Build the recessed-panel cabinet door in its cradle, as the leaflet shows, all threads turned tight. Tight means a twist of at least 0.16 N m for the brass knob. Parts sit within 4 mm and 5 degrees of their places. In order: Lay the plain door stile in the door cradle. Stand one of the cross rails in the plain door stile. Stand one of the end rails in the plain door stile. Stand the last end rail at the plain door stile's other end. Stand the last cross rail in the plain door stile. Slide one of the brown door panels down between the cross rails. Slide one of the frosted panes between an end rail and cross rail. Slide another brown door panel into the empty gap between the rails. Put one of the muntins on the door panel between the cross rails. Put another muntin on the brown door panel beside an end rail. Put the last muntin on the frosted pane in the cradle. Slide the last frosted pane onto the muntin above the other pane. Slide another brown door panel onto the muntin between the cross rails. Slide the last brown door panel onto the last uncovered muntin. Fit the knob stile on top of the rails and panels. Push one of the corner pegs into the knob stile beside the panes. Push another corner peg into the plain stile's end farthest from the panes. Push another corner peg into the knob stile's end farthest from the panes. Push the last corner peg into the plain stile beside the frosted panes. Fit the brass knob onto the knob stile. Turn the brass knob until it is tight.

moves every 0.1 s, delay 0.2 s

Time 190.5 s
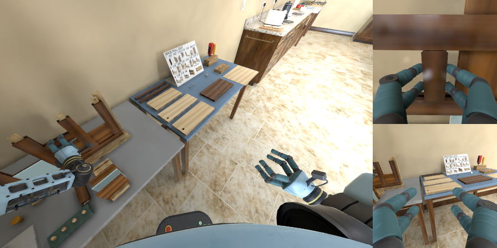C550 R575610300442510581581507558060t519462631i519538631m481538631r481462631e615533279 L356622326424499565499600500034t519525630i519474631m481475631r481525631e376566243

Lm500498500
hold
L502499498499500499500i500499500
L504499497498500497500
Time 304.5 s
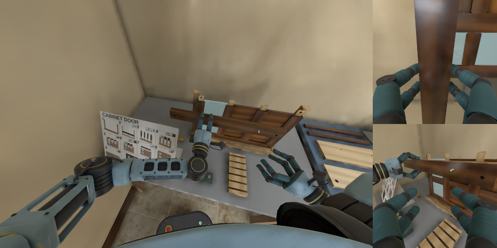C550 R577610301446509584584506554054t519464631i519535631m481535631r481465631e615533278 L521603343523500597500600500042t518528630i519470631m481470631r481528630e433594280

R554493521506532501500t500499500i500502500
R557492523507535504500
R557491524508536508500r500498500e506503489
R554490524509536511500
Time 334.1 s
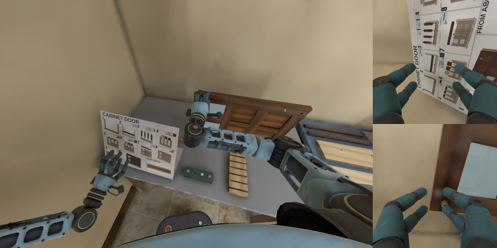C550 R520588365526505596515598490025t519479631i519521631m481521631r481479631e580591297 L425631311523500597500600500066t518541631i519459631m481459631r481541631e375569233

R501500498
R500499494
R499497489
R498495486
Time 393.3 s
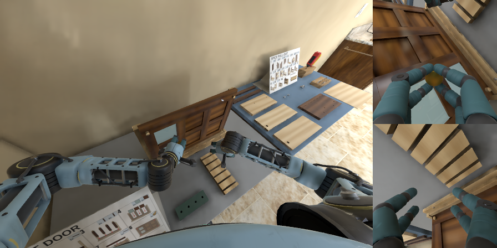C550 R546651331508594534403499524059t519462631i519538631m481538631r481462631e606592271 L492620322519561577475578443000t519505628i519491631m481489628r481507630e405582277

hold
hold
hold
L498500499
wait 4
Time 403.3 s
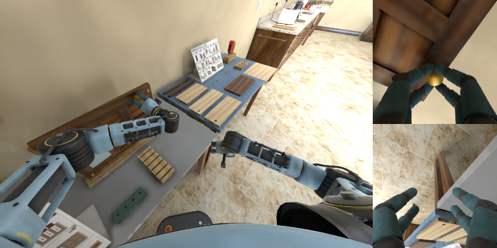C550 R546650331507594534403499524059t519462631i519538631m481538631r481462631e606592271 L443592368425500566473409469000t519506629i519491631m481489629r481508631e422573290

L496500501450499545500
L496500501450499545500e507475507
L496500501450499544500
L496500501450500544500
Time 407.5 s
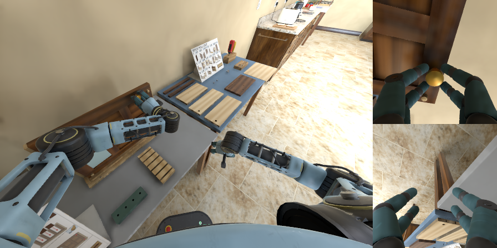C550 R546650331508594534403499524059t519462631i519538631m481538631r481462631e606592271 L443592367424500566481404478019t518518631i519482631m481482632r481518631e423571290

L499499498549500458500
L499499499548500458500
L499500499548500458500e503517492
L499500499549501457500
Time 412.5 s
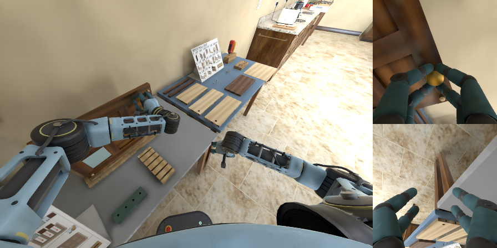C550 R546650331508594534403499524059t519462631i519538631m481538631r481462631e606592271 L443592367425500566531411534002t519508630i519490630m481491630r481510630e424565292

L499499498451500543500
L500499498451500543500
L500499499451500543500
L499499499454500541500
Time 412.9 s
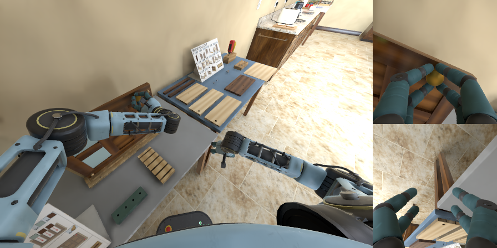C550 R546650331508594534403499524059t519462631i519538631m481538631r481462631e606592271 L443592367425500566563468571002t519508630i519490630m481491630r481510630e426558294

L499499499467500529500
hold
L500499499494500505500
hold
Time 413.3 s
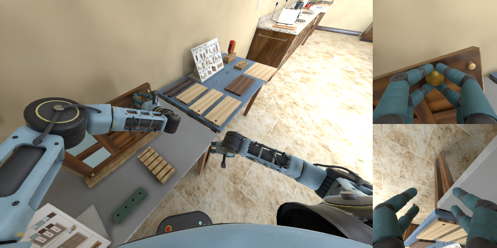C550 R546650331508594534403499524059t519462631i519538631m481538631r481462631e606592271 L443592367425500566561537570002t519508630i519490630m481491630r481510630e430552295

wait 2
L499499498500500500500t499494498i500510496m500510496r500491496
Lt499500499i500503498m500503498r500497498
L500499498t499507500i500495500m500494500r500505500
L500499498502500498500t499509501i500493501m500492501r500507501
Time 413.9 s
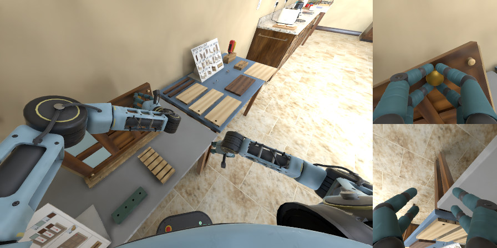C550 R546650331508594534403499524059t519462631i519538631m481538631r481462631e606592271 L443592367425500566560544567002t519509631i519490630m481491630r481510630e430551295

L500499498509500492500t499509501i500492501m500491501r500508501
L500499499519500484500i500494501m500493501r500507501
L499500499531500472500t500501500i500497500m500497500r500503500
L499500499542500463500i500499500r500501500e493516498
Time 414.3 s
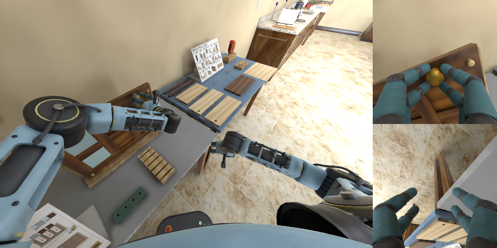C550 R546650331508594534403499524059t519462631i519538631m481538631r481462631e606592271 L443592367425500566561537570018t518518631i519483631m481483631r481517631e430551295

L499500498548500457500i500501500m500501500r500499500
L499500498551500455500
L499500498552500454500
L498499499552500454500
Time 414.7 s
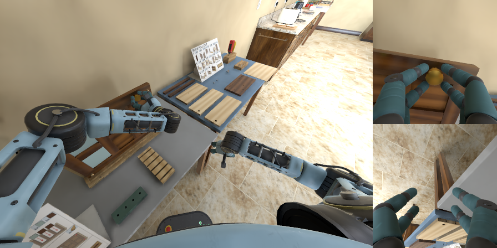C550 R546650331508594534403499524059t519462631i519538631m481538631r481462631e606592271 L443592367425500566564474573020t518518631i519482631m481482631r481518631e427556294

L499499499552500454500
L499499499552500454500
L499499498552500454500
L499500498552500455500
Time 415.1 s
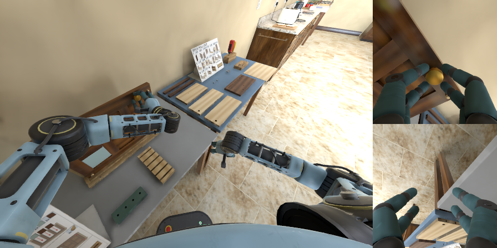C550 R546650331508594534403499524059t519462631i519538631m481538631r481462631e606592271 L443592367425501566531412536019t518518631i519483631m481482631r481518631e424564292

L499500498552500455500e499520493
L499500499552500454500
L499499499552500454500
L499500499552500454500
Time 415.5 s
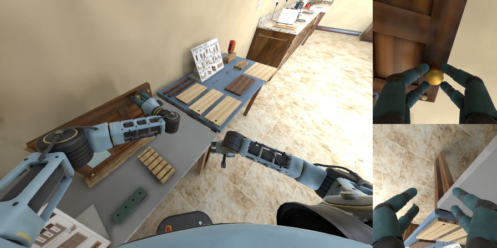C550 R546650331508594534403499524059t519462631i519538631m481538631r481462631e606592271 L443592367425500566479405476019t518518631i519483631m481482631r481518631e423572290

L499500499552500454500
L499500498552500454500
L499499498552500455500e503518492
L499499498552500455500
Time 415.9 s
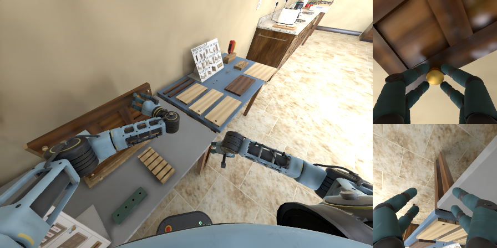C550 R546651331508594534403499524059t519462631i519538631m481538631r481462631e606592271 L443592367425500566440458432019t518518631i519483631m481482631r481518631e423579287

L499499499552500455500
L499499499552501454500
L499500499552501454500
L499500498552500454500e506516491
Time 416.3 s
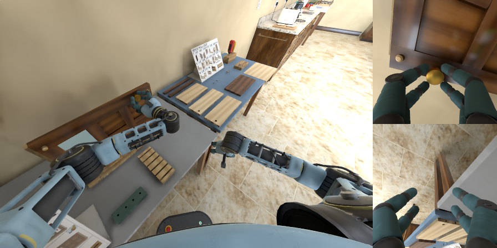C550 R546650331508594534403499524059t519462631i519538631m481538631r481462631e606592271 L443592367425500566439537430019t518518631i519483631m481482631r481518631e424585284

L499499498552500454500
L499499498552500454500
L500499499552500455500
L499500499549500457500
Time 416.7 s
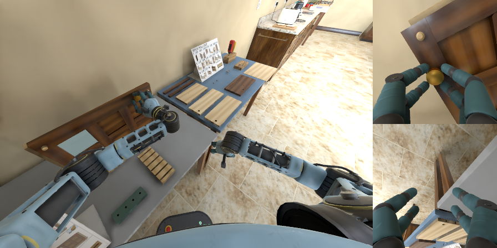C550 R546650331508594534403499524059t519462631i519538631m481538631r481462631e606592271 L443592367425501566476593472019t518518631i519483631m481482631r481518631e426591281

L500500499535500470500
L499500498519500484500
hold
hold
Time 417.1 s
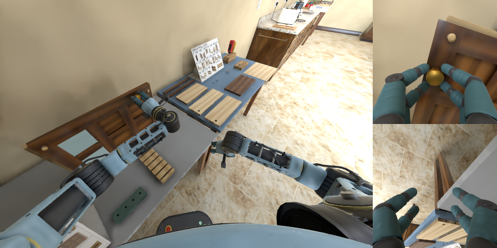C550 R546650331508594534403499524059t519462631i519538631m481538631r481462631e606592271 L443592367425500566520595522019t518518631i519483631m481482631r481518631e429596278

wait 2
L499500499499500501500t500495500i500505500m500506500r500495500
L498500499498500501500e498496503
L498500499497500503500t500495500i500505500m500506500r500495500
L499499499494500505500t500495500i500505500m500506500r500495500
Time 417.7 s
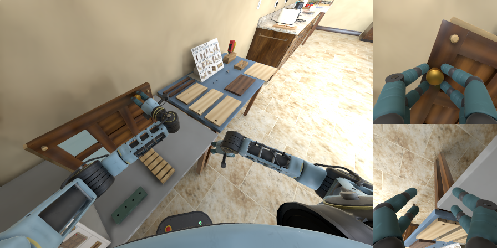C550 R546650331508594534403499524059t519462631i519538631m481538631r481462631e606592271 L443592367425500566522594525017t518517631i519483631m481483631r481517631e430597277

L499499499488500511500t500499500i500501500m500506500r500495500
L499499499480500517500m500501500r500495500
L499499499469500528500t500496498i500506498m500505497r500495498
L499500500459500536500t500493497i500511496m500510495r500491496
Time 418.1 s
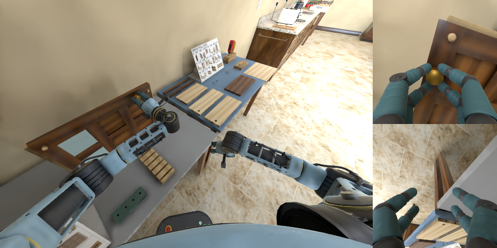C550 R546650331508594534403499524059t519462631i519538631m481538631r481462631e606592271 L443592367425500566516597518009t518512632i519487632m481489632r481512632e429595278

L499499500453500542500t500493497i500512495m500511495r500491495
L499499499450500544500t500492497i500512495m500511495r500490495e492483510
L499499499449500545500i500512495m500512495r500489495
L499500499449500545500t499492497i500513495m500512495
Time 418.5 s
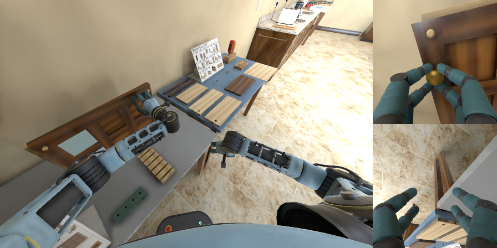C550 R546650331508594534403499524059t519462631i519538631m481538631r481462631e606592271 L443592367425500566479595476005t519510630i519489631m481491631r481510631e427593280

L499500499449499545500r500489495
L499500499449499545500e495481511
L499500499449499545500
L498499499449500545500
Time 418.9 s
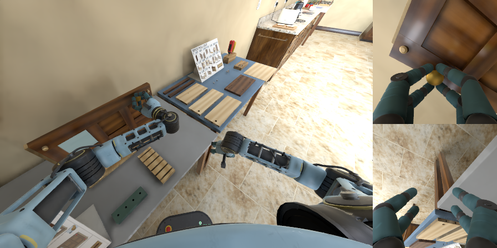C550 R546651331508594534403499524059t519462631i519538631m481538631r481462631e606592271 L443592367425500566440544433003t519509630i519490631m481492630r481509630e424587283

L498499499449500544500
L499499499449500544500
L499499499449500545500
L499499499450500545500e501478509
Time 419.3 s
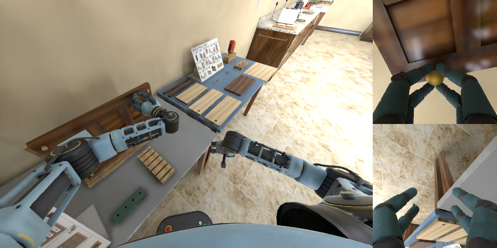C550 R546650331507594534403499524059t519462631i519538631m481538631r481462631e606592271 L443592367425500566438466430003t519509630i519490631m481492630r481509630e423580286

L499499499450500545500
L499499499450499545500
L499499499449500545500
L499499499449500545500
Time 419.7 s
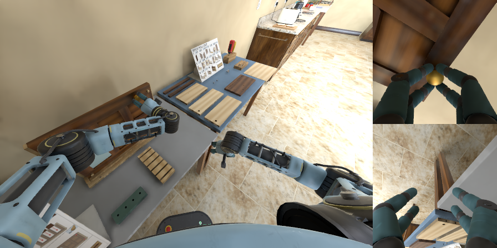C550 R546650331508594534403499524059t519462631i519538631m481538631r481462631e606592271 L443592367425500566473409469003t519509630i519490631m481492631r481509630e422573289

L499499499449500545500
L499499498449500545500
L499499499449500545500e507476506
L499499499449500545500
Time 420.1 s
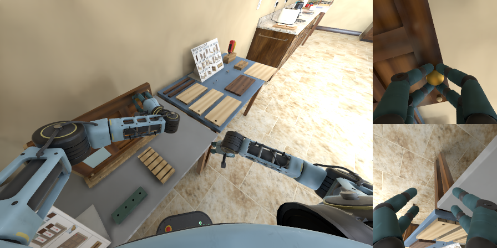C550 R546650331508594534403499524059t519462631i519538631m481538631r481462631e606592271 L443592367425500566524407528003t519509630i519490631m481492631r481509630e424566292

L499499499450500545500
L499499499450500545500
L499499499449500545500
L499499499452500542500
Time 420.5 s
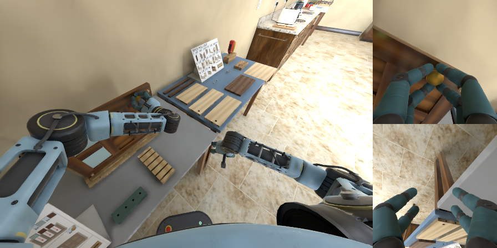C550 R546650331508594534403499524059t519462631i519538631m481538631r481462631e606592271 L443592367425500566561462569003t519509630i519490631m481492631r481509630e426559294

L499499499466500530500
L499499499482500516500
hold
Lt499496499i500508497m500508497r500493497
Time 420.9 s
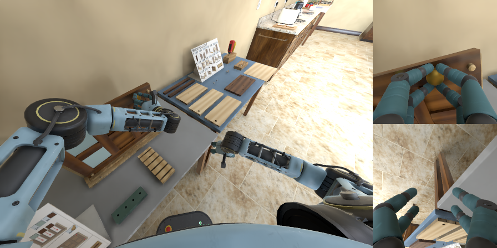C550 R546650331508594534403499524059t519462631i519538631m481538631r481462631e606592271 L443592367425500566562533571002t519509630i519490631m481492631r481509630e429552295

hold
hold
L499500499499500500500t499496498i500507497m500506497r500494497
Lt499501499i500501498m500500498r500499499
L500500499500500500500t499506500i500495500m500493500r500505500
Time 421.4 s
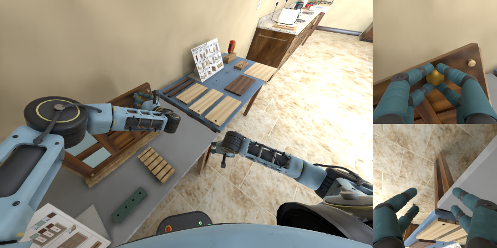C550 R546650331508594534403499524059t519462631i519538631m481538631r481462631e606592271 L443592367425500566560540569003t519510631i519490631m481492631r481510630e430552295

L500499498503500498500t499508501i500493501m500491501r500507501
L500499498510500491500t500508501i500493501m500491501r500508501
L499499498518500483500i500494501m500493501
L499500498531500472500t500501500i500497500m500497500r500502500
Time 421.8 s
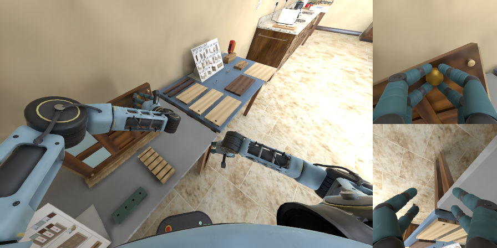C550 R546650331508594534403499524059t519462631i519538631m481538631r481462631e606592271 L443592367425500566561540569011t518514631i519487631m481487631r481513630e430552295

L499500498541500464500i500499500m500499500
L499500499548500458500i500501500m500501500
L499499499551500455500
L499499499552500454500
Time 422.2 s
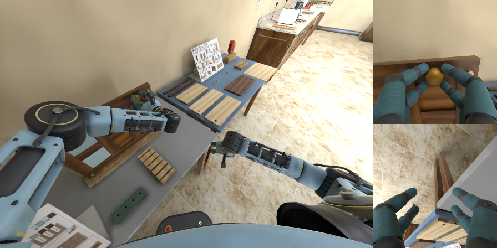C550 R546650331508594534403499524059t519462631i519538631m481538631r481462631e606592271 L443592367425500566566500575020t519518631i519482631m481481631r481518631e427555294

L499499499552500455500
L499499498551500455500e495520495
L498500498551500455500
L499499498552500454500
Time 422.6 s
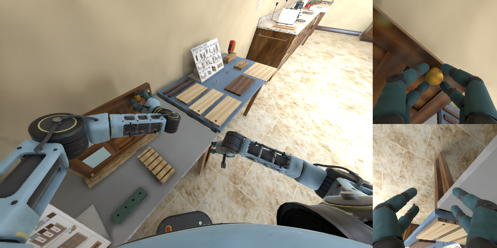C550 R546650331508594534403499524059t519462631i519538631m481538631r481462631e606592271 L443592367425500566545428552019t518518631i519482632m481482631r481518631e425563293

L499500499552500454500
L499499499552500455500
L499500499551500455500
L499499499551500455500
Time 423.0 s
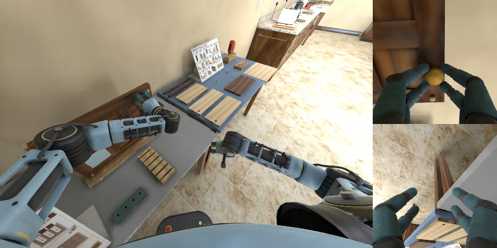C550 R546651331508594534403499524059t519462631i519538631m481538631r481462631e606592271 L443592367425501566497400497019t518518631i519483632m481482631r481518631e423570290

L499500498552500455500e501519493
L499499498552500454500
L499500498552500454500
L499499499552500454500
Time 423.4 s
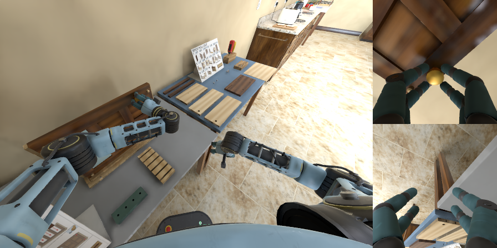C550 R546651331508594534403499524059t519462631i519538631m481538631r481462631e606592271 L443592367425500566450434444019t518518631i519483632m481482631r481518631e423578288

L499499499552500455500
L499499499552500455500
L499500498551500455500e506516491
L499500498551500455500
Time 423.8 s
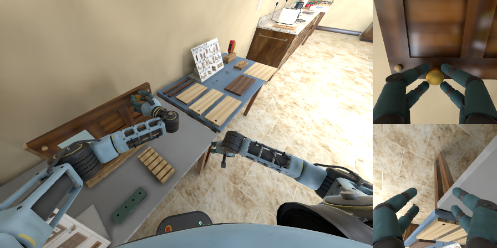C550 R546650331508594534403499524059t519462631i519538631m481538631r481462631e606592271 L443592367425501566435510425019t518518631i519483632m481482631r481518631e424584285

L499499498552500455500
L499499499552500455500
L499500499552500455500e508514491
L499500499552500455500
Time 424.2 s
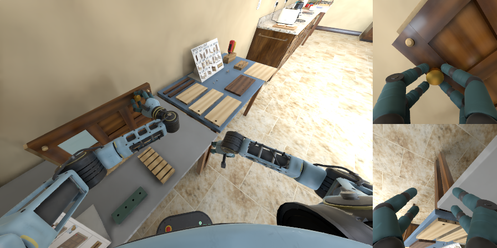C550 R546651331508594534403499524059t519462631i519538631m481538631r481462631e606592271 L443592367425501566460578453019t518518631i519483632m481482631r481518631e426590281

L500500498549500457500
L500500498535500470500
L499499498519500484500
L499499499
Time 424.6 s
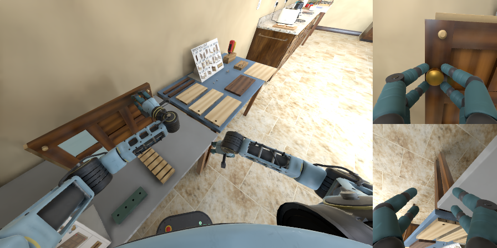C550 R546651331508594534403499524059t519462631i519538631m481538631r481462631e606592271 L443592367425501566509599510019t518518631i519483632m481482631r481518631e429595278

hold
hold
hold
L499499498499501501500t500495500i500506500m500505500r500495500
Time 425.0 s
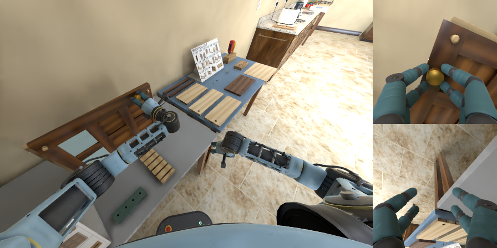C550 R546651331508594534403499524059t519462631i519538631m481538631r481462631e606592271 L443592367425500566523594526019t518518631i519483632m481482631r481518631e430596277

L499500498498501502500
L499500499497501503500t500495500i500506500m500505500
L499500499494500505500t500495500i500506500m500506500r500495500
L499499499488500511500t500495500i500501499m500506500r500495500
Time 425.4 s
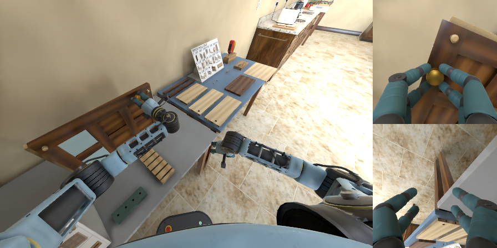C550 R546651331508594534403499524059t519462631i519538631m481538631r481462631e606592271 L443592367425500566522595524011t518514631i519487632m481486631r481514631e429597277

L499499499480500518500t500495500i500501499m500506500r500499500
L499499499469500528500t500494500m500507499r500501500e493490508
L499499499459500536500t500494499m500507499
L499499499453500542500t500496498i500507498m500507497r500493498
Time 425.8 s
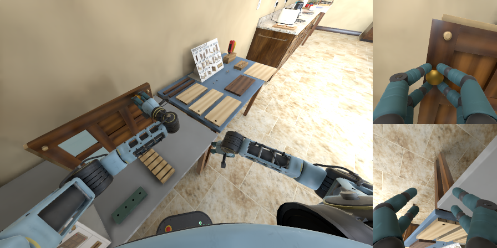C550 R546651331508594534403499524059t519462631i519538631m481538631r481462631e606592271 L443592367425500566507599508006t519510632i519487632m481489632r481512632e429596278

L498499500450500544500t499494496i500512495m500511494r500487495
L498500500450500545500t499492495i500515493m500514492r500484493e493482511
L499500499449499545500t499491496i500515494m500514493r500486494
L499500499449499545500
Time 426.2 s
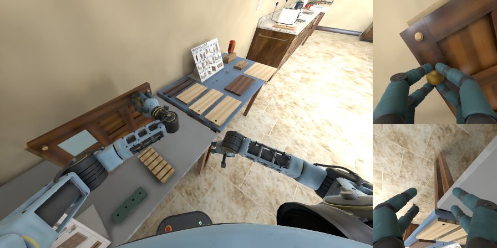C550 R546650331508594534403499524059t519462631i519538631m481538631r481462631e606592271 L443592367425500566462582457002t520508631i519489631m481492631r481509631e426591281

L499500499449499545500
L499500499449500545500
L498500499449500545500
L498500499449500545500e496479510
